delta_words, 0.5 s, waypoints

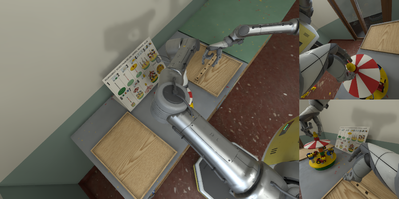R 263 839 652, -31 75 -58, -95 -17 27, 29, tips 13 20 134, 17 81 136, 7 47 80, -11 43 71. L 53 760 424, 0 100 0, -21 0 98, 35, tips 14 -24 134, 26 -76 135, 7 -75 136, -11 -45 65. Base. Camera 1013, -11 89 45, 99 13 0

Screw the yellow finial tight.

R right 0 close 1t500500500m500500500r500500499 L left 1 near 1 ccw 57 close 2t500498500i500500500m500499500r500501506 B500500500
